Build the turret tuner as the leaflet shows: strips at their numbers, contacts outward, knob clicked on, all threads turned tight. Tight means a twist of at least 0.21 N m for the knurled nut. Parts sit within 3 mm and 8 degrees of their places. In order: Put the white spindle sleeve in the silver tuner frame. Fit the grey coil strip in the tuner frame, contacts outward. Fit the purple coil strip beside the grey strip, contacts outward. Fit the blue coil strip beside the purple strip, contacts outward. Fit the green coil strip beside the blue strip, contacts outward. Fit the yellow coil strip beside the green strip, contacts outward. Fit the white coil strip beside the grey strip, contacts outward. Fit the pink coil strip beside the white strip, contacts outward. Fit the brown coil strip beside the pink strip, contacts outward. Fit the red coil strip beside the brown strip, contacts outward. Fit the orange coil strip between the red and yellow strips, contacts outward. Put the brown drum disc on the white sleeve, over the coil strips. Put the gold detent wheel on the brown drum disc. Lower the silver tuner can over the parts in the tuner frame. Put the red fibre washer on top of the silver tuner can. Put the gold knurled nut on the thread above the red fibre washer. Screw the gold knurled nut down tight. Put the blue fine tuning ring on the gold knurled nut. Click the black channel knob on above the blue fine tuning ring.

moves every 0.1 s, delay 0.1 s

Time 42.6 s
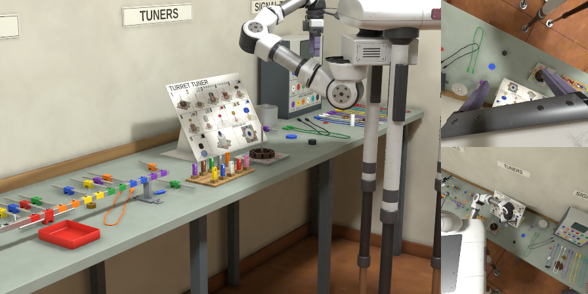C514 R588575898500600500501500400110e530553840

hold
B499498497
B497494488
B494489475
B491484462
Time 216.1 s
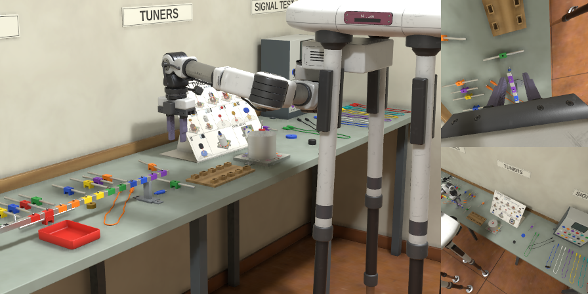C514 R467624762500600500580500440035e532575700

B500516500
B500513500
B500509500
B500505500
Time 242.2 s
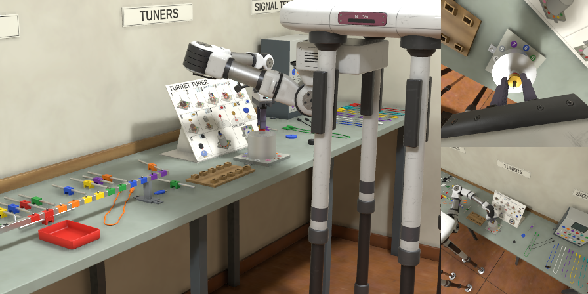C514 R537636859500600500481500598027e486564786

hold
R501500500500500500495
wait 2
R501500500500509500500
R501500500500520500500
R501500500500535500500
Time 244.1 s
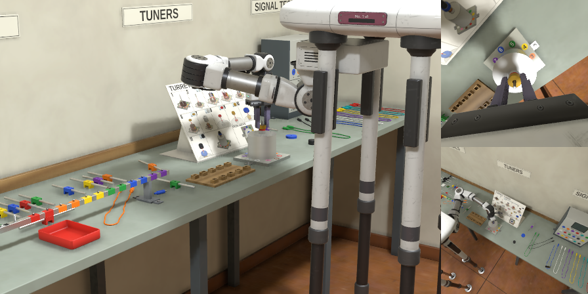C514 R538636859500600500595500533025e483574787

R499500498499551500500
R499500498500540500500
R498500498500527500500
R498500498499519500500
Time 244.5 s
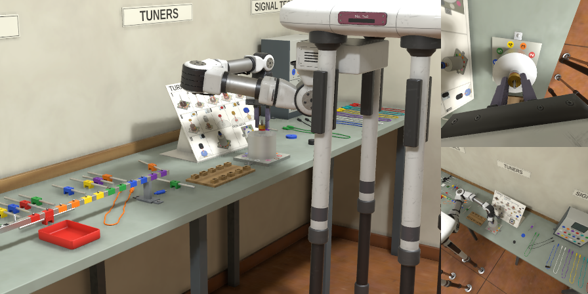C514 R538636859500600501594500466025e482579788

R498500499499518501500
R498500499499518501500
R498500499499520500500
R498500498500532501500e499509500
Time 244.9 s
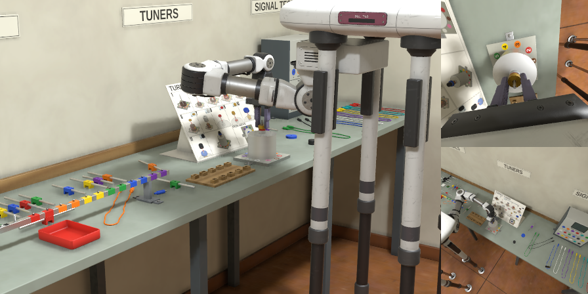C514 R538636859500600500581500442025e482580788

R498500499500545501500
R498500499499552501500
R498500499499553501500
R497500499500553500500
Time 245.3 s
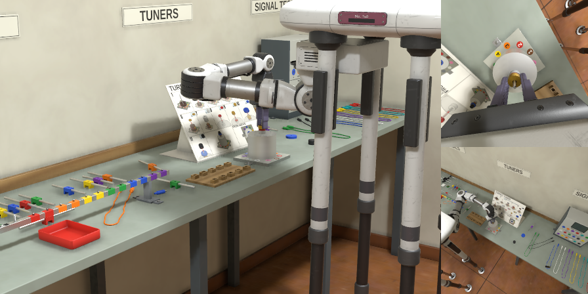C514 R538636859500600500536500407025e482584789

R497500499500554500500
R497500499500554501500
R497500499500553501500
R498500500500553501500e500511503
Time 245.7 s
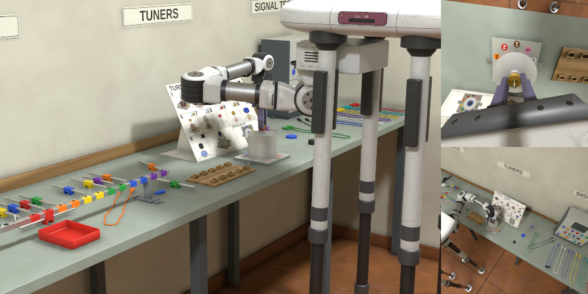C514 R538636859501600500460500408025e482587789

R498500500500554501500
R498500500500554501500e499491497
R498500500500553501500
R498500500500553501500e499497498
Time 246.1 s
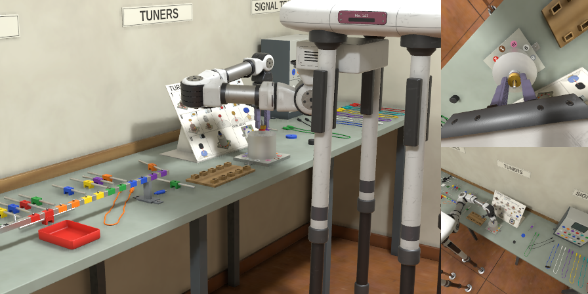C514 R538636858501600500407500462025e482589789

R498500500500550500510
R498500500500533500500
R498500500501515501500
R498500500501505501500
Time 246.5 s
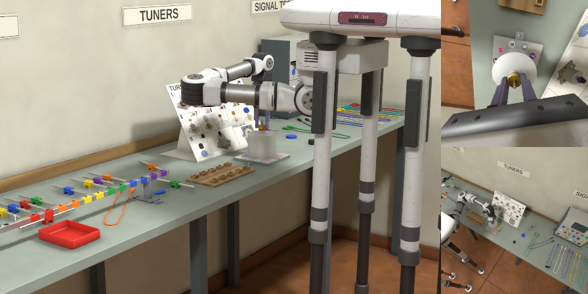C514 R538636858500600499404501526025e482589789

R499500500500502500500
R500500500500502500500
R500500500500502500500
R500500500
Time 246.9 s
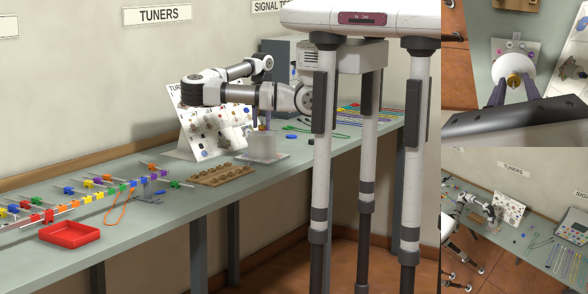C514 R538636858500600500405500532035e482589789

hold
hold
R500500500500491500500
R500500500500480500500
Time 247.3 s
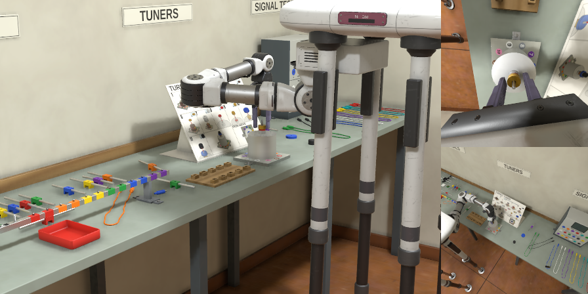C514 R538636858500600500405500532035e482589789

R500500500500464500500
R500500500500451500500
R500500500500445500500
R500500500500443500500
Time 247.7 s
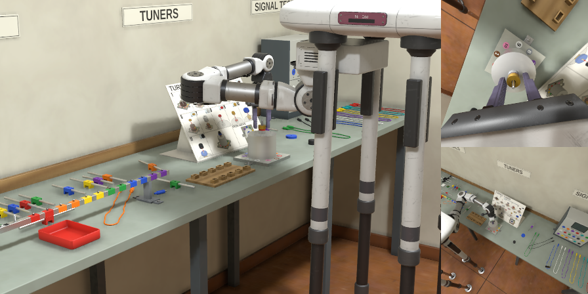C514 R538636859500600500403500475035e482587789

R500500500500442500500
R500500500500442500500
R500500500500442500500
R500500500500443500500e501492499
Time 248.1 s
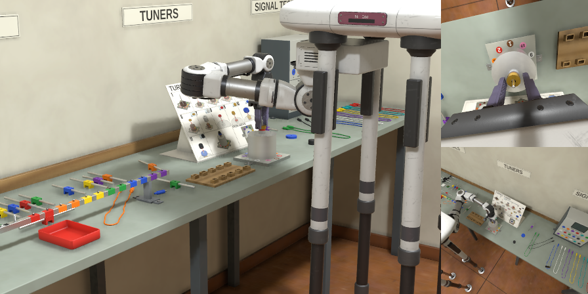C514 R538636858500600500453500412035e482582788

R500499500500443500500
R500500500500442500500
R500500500500442500500
R500500500500443500500
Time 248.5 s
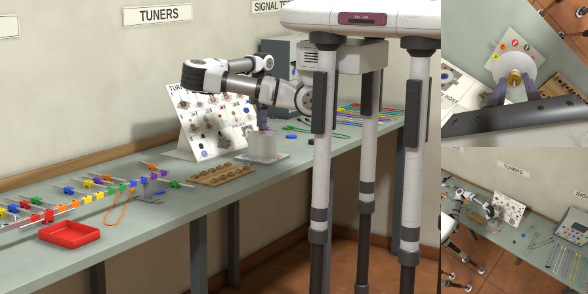C514 R538636859500600500535500406035e483577788

R500500500501443500500
R500500500501442500500
R500500500500442500500e503488499
R500500500500442500500
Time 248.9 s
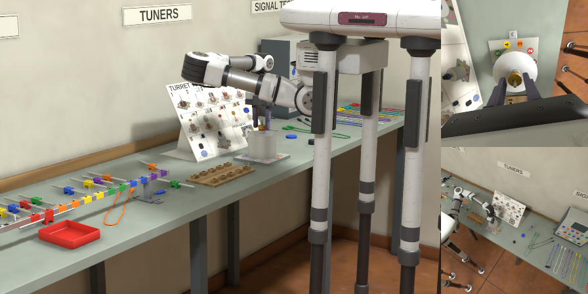C514 R538636858500600500593500463035e484571787

R501500500500443500500
R500499500500443500500
R500500500500443500500e504486499
R500500500500442500500e499501500
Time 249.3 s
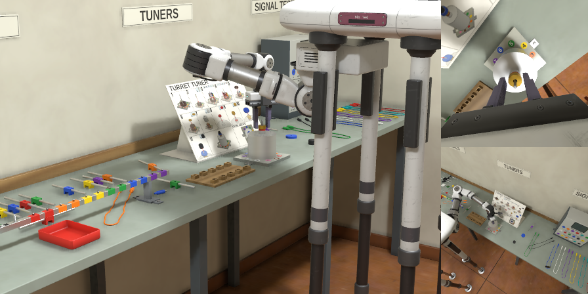C514 R537636859500600500590500544035e485565786

R500500500500442500500e499504501
R500500500500442500500
R500500500500443500500e500500500
R500500500500446500487e498504499
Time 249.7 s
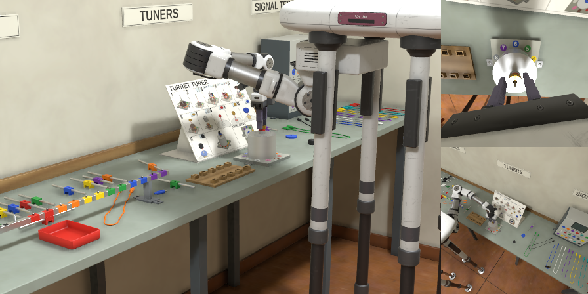C514 R537636858500600500527500596035e486563786

R500500500500463500500
R500500500500482500500
R501500500500494500500
hold
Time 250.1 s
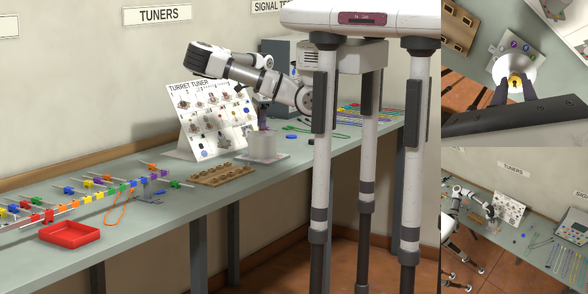C514 R537636859500600500482500598027e486564786

hold
R500500500500500500494
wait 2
R501500500500509500500
R501500500500520500500
R500500500500536500500
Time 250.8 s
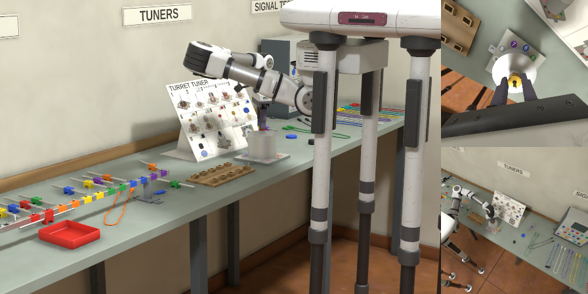C514 R537636859500600500486500599027e486564786

R500500500500550500500e495517501
R500500499500556500500
R500500499500557500500
R500500499500558500500
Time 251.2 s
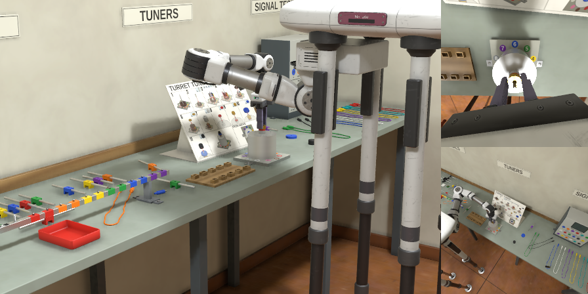C514 R538636859500600500548500588027e484569787

R500500498500558500500
R500500498500557500500
R499500498499557500500
R499500498499558500500e497516501
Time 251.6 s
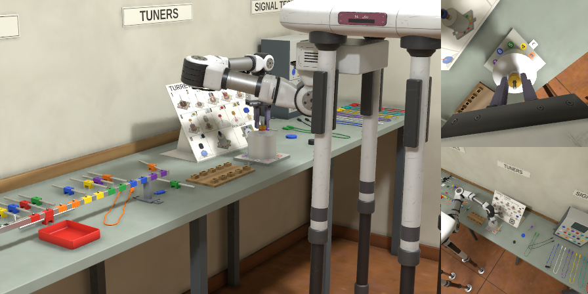C514 R538636859500600501597500523027e483575787

R499500498499555500500
R498500498499542500500
R498500498500528500500
R498500498500520501500
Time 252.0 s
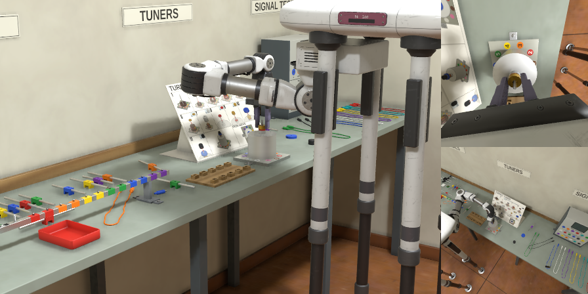C514 R538636859500600500587500451027e482580788

R498500498499519501500
R497500498499519501500
R497500498499521501500
R497500498499534501500
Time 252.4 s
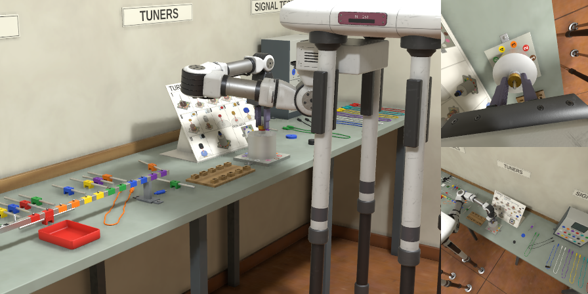C514 R538636859500600500569500427027e482582788

R497500498500548501500
R497500498500555501500
R497500499500557501500
R497500499500557501500e500511502
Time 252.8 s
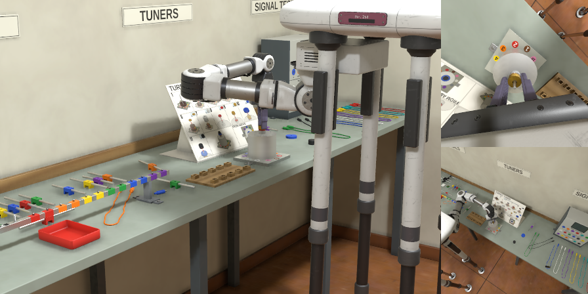C514 R538636859501600500513500401027e482585789

R497500499500557501500
R497500500500558501500
R497500500500558501500
R497500500500557501500e500496499
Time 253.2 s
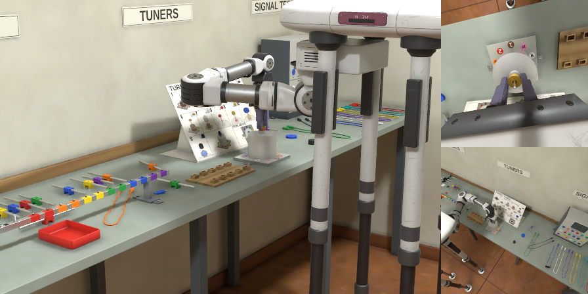C514 R538636858501600500435500424027e482589789

R497500500500554501500e499489496
R497500501501542501500
R498500501501528500500
R498500501500520500500
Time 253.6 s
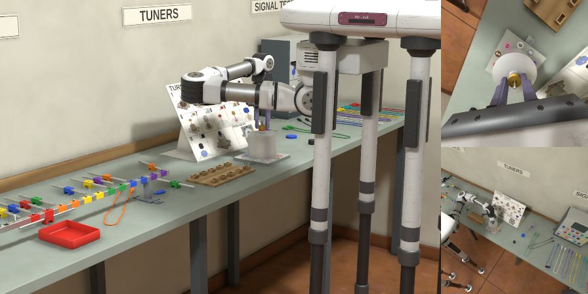C514 R538636858500600500401500489027e482588789

R498500501500519500500
R498500501500519500500
R498500501500518500510
R498500501500513500508
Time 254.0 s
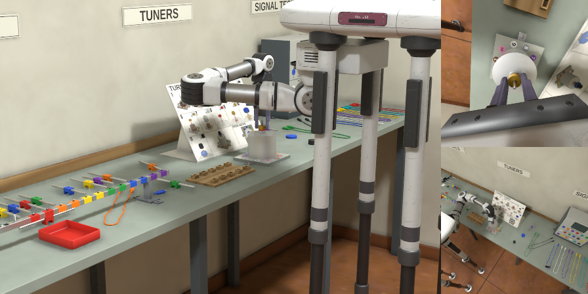C514 R538636858500600499402500518027e482589789

R499500501501509500500
hold
R500500500500501500500
hold
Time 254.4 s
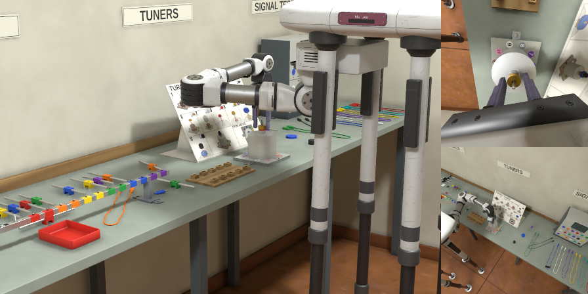C514 R538636859500600500405500533035e482589789

hold
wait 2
R500500500500491500500
R500500500500480500500
R500500500500464500500
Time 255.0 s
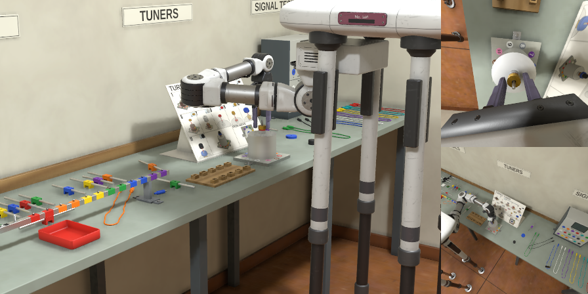C514 R538636859500600500404500528035e482589789

R500500500500451500500
R500500500500444500500
R500500500500443500500
R500500500500443500500
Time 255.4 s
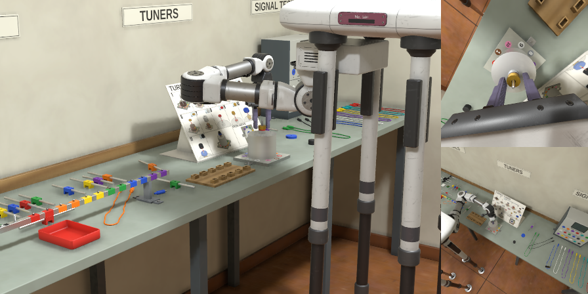C514 R538636859500600500406500465035e482586788

R500500500500443500500
R500500500500442500500e501491499
R500500500500442500500
R500500500500442500500
